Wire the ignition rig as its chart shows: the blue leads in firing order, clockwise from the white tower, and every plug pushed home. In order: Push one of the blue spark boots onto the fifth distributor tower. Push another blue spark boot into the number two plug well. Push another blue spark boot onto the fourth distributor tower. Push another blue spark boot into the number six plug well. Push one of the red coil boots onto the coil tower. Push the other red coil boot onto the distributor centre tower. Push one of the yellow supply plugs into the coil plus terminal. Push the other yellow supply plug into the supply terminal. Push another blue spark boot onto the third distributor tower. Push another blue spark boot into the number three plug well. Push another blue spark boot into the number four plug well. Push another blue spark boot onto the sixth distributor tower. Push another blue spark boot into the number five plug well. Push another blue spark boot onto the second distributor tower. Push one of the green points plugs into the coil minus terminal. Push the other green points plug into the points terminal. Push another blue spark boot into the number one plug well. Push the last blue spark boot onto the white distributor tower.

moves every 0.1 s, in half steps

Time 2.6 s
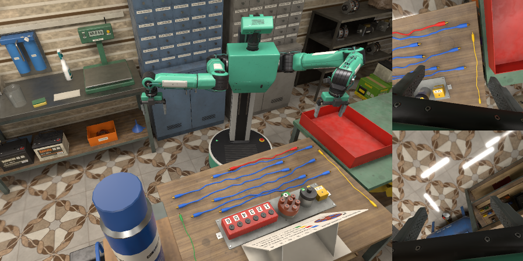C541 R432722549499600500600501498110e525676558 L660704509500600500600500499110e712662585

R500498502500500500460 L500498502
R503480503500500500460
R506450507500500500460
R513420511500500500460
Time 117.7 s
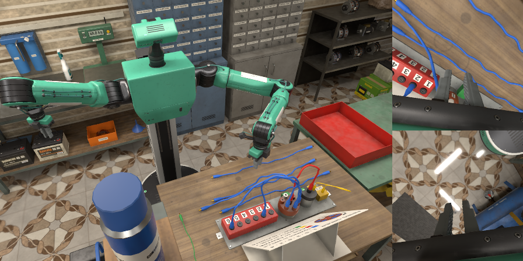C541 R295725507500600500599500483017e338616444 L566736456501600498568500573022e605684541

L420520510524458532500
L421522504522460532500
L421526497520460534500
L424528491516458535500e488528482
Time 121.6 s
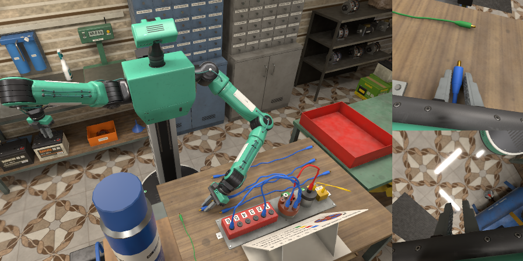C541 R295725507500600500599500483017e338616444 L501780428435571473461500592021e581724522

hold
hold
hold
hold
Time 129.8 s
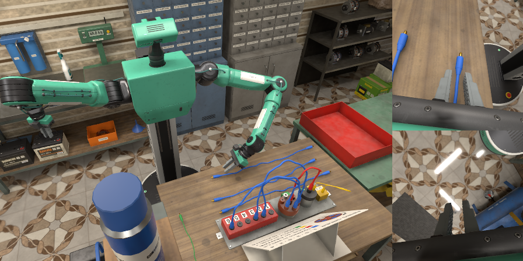C541 R296725507500600500599500483017e338616444 L529769479431570484478500598021e604692564

L494530512e499506494
L499510504
hold
hold
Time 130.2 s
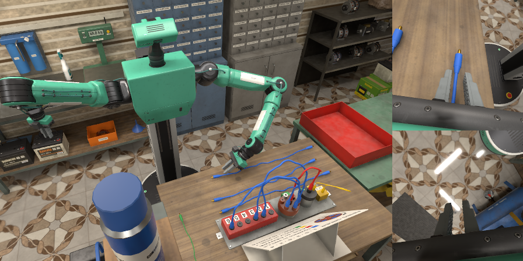C541 R296725507500600500599500483017e338616444 L529771480431571484478500598021e604693563

L475504498
L453512490
L450520489
L463522492
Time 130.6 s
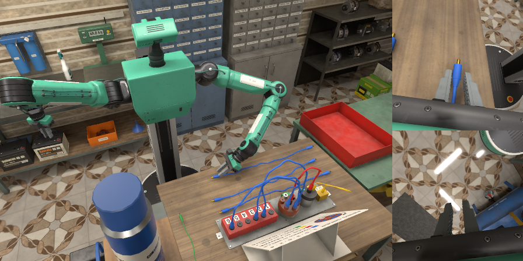C541 R295725507500600500599500483017e338616444 L521775478431571485479500598021e603697559

L475522498
L484522500
L494518501
L500510500
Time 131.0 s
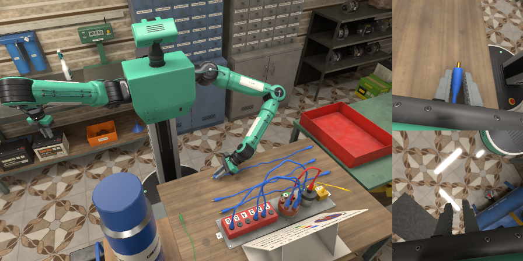C541 R295725507500600500599500483017e338616444 L518779477431571485478500598021e602701556

L500506502
L498506502
hold
L500504502
L500504502500500500479
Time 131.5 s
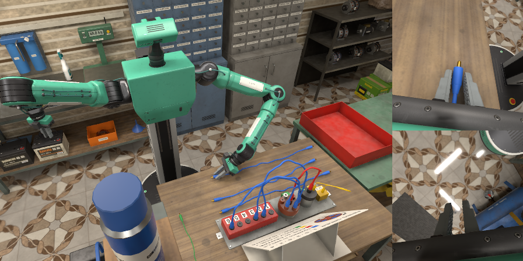C541 R295725507500600500599500483017e338616444 L518780477431571485479500598021e602701556

hold
L500504500
hold
hold
hold
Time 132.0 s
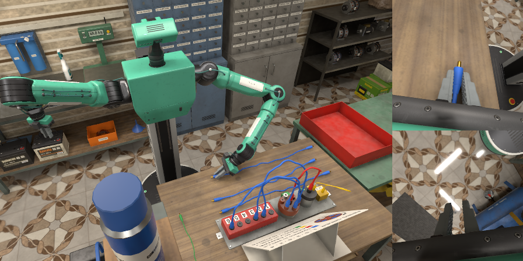C541 R295725507500600500599500483017e338616444 L518780477431570485479500598015e602701556

L504476491
L512446479501500496500
L522426460504508481500
L530424444507516466500
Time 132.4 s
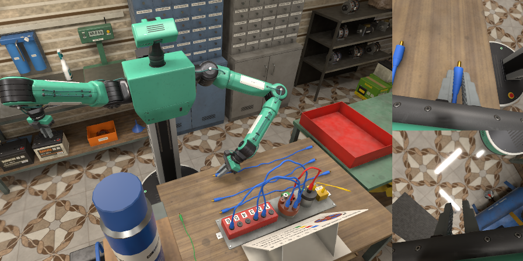C541 R296725507500600500599500483017e338616444 L520771473434574487480500598015e603698553

L532434433506522455500e501466407
L532448433505524452500e492470395
L532456433503526448500
L534460433501528449500
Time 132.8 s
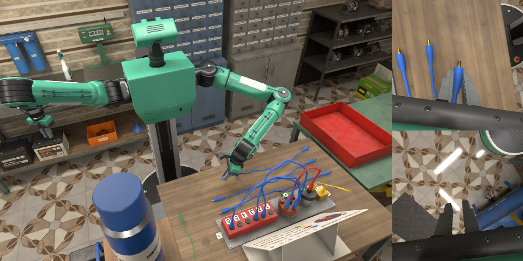C541 R295725507500600500599500483017e338616444 L528758457466594500500500600015e602692533

L535464428497528449500
L535470426495528450500
L534474425492528448500
L534476423490528449500e462466412
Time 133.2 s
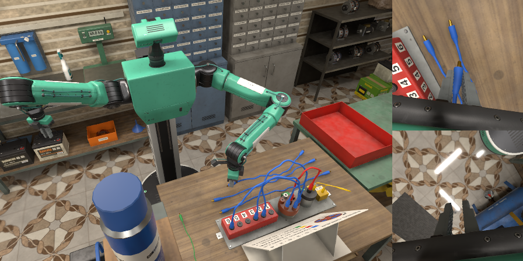C541 R295725507500600500599500483017e338616444 L535752441501600499520500598015e595686513

L534478423486528450500e462468423
L532482423485528450500e462472431
L531488427483528453500e461478439
L529492428479528453500e466482450
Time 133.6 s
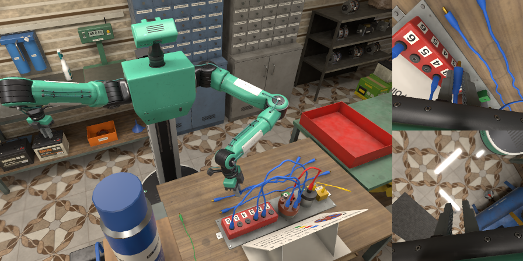C541 R295725507500600500599500483017e338616444 L542749424534593485539500592015e588680499

L527496430478530456500e468490458
L526502433476530458500e472494465
L526508433477528464500e478500474
L525516437481526470500e479510478
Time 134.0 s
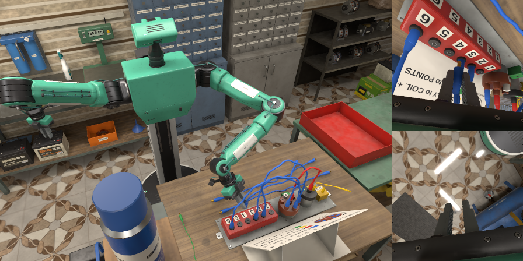C541 R295725507500600500599500483017e338616444 L547750409553576463557500582015e582678491

L519528448488518482500e482516484
L512534464494512491500e485516487
L508524482
L503510497
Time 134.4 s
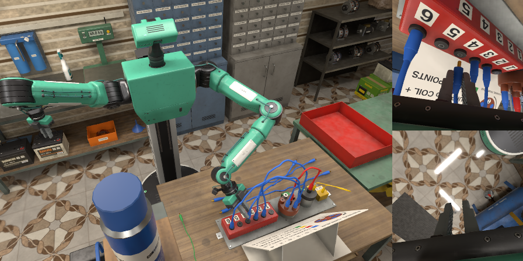C541 R295725507500600500599500483017e338616444 L550755402555571456563500578015e579681489

hold
hold
hold
hold
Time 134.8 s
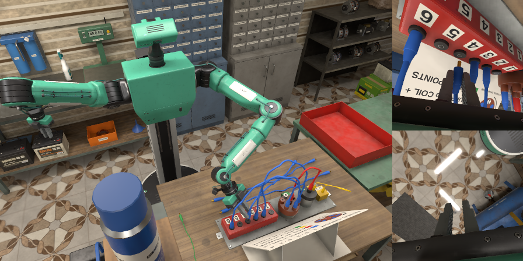C541 R295725507500600500599500483017e338616444 L550755402555571456563500578015e579681489

hold
hold
hold
hold
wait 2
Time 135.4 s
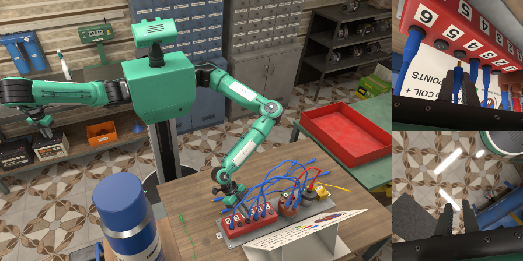C541 R295725507500600500599500483017e338616444 L550755402555571456563500578015e579681489

hold
hold
hold
hold
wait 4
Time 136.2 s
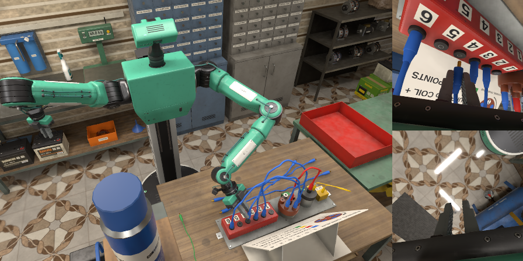C541 R295725507500600500599500483017e338616444 L550755402555571456563500578015e579681489

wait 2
L500500502
L500504500
L500508500
L500508502
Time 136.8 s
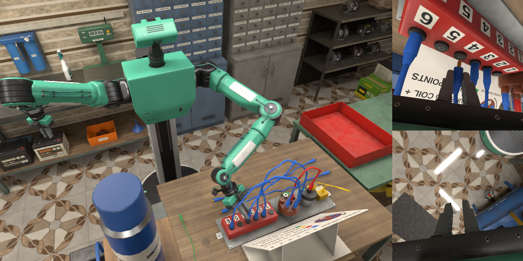C541 R295725507500600500599500483017e338616444 L550756402555571456563500578015e579682489

L500508502
L500510502
L500510502
L501510504
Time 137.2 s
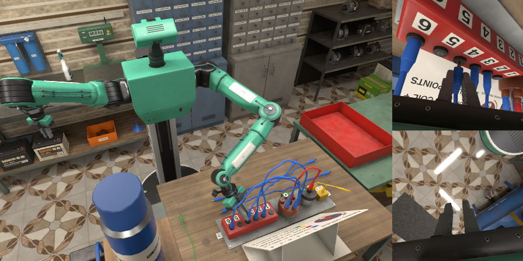C541 R295725507500600500599500483017e338616444 L550759402555571456563500578015e578683488

L501510504
L500512502
L502516502
L502516502
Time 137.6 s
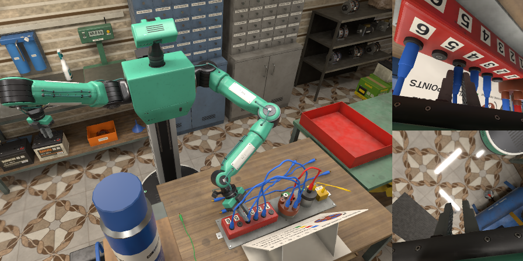C541 R295725507500600500599500483017e338616444 L550760402555571456563500578015e578684488

L502516502
L502520502
L502524502
hold
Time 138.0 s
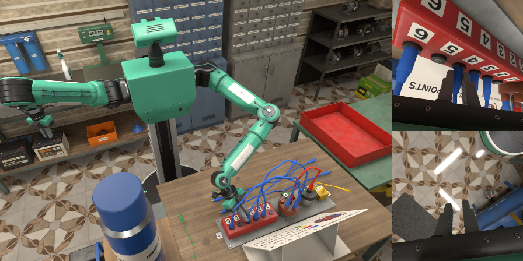C541 R295725507500600500599500483017e338616444 L550762402556570456563500578015e577686488

hold
L502514502
L501508504
L501500504501502504510e505492503
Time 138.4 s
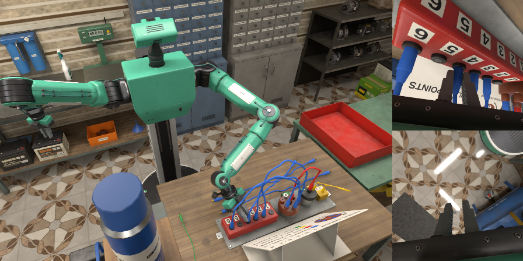C541 R295725507500600500599500483017e338616444 L550762402556570455563500578015e577686488

L499498504501500504507
hold
hold
L501494506
